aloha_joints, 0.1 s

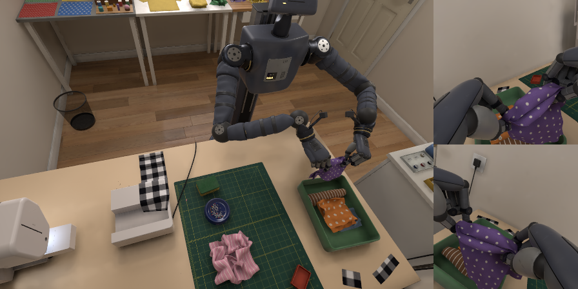R joints 56 22 -58 110 21 -76 67, 586 19 946, 27 32 -91, 95 7 31, 0, tips 17 58 120, 15 72 125, 6 45 63, -10 43 56, -22 42 51. L joints 55 48 -54 108 53 -45 50, 607 114 951, 19 -51 -84, -93 16 -31, 0, tips 7 -40 124, 17 -50 125, 6 -45 62, -10 -43 56, -22 -42 51. Torso joints 629. Base. Camera 874 -573 1677, -54 23 -81, 28 96 8
[0.960, 0.846, -0.942, 1.882, 0.919, -0.787, 0.881, 0.00, 0.007, -0.040, 0.124, 0.017, -0.050, 0.125, 0.006, -0.045, 0.062, -0.010, -0.043, 0.056, -0.022, -0.042, 0.051, 0.979, 0.377, -1.008, 1.912, 0.358, -1.334, 1.166, 0.00, 0.017, 0.058, 0.120, 0.015, 0.072, 0.125, 0.006, 0.045, 0.063, -0.010, 0.043, 0.056, -0.022, 0.042, 0.051, 0.629, 0.000, 0.000, 0.000]

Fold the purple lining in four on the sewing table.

[0.964, 0.880, -0.958, 1.937, 0.946, -0.803, 0.926, 0.00, 0.015, -0.053, 0.120, 0.019, -0.038, 0.120, 0.006, -0.045, 0.063, -0.010, -0.043, 0.056, -0.021, -0.041, 0.052, 0.969, 0.386, -0.998, 1.969, 0.390, -1.397, 1.182, 0.00, 0.017, 0.067, 0.116, 0.018, 0.056, 0.121, 0.006, 0.045, 0.063, -0.010, 0.043, 0.056, -0.021, 0.042, 0.051, 0.628, 0.000, 0.000, 0.000]
